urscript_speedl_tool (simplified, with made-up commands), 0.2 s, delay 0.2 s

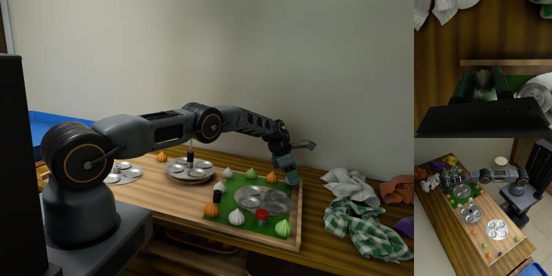R 342 414 910, 50 86 -10, -18 -1 -98, 37. Base. Camera 466, 2 30 95, 100 -7 0

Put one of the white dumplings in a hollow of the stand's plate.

speedl(in_tool([-0.117, 0.051, -0.174, 0.08, 0.02, -0.13]), a=5)
rq_move(158)
set_base([0.000, 0.000, 0.00])
